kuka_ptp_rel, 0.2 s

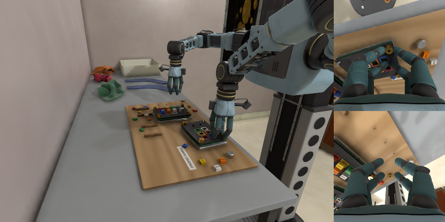R joints 91 81 -96 124 -93 86 -9, 382 -318 93, 0 0 -100, -62 -78 0, 22, tips 18 -19 131, 19 19 131, -19 19 131, -19 -19 131. L joints 120 27 -131 128 -86 53 167, 350 91 55, 6 -1 -100, 23 97 0, 14, tips 19 14 131, 19 -16 132, -19 -10 131, -19 10 131. Torso joints 651. Base. Camera 693 629 403, -25 -89 -39, -96 27 0

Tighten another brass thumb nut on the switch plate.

R: GRIP(21.8)
L: SET_middle({middle_x 0.0, middle_y 2.9, middle_z 0.0})
L: SET_ring({ring_x 0.0, ring_y -2.9, ring_z 0.0})
